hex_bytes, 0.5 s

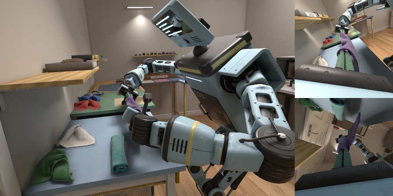R -105 230 885, 19 13 -97, 80 56 23, 3. L -60 231 648, -19 12 97, 82 56 9, 3. Base. Camera 1162, -1 25 97, 100 5 0

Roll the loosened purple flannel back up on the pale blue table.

80B8128947FA817C8AFFF7D582B76F7FD801377FFF800800800
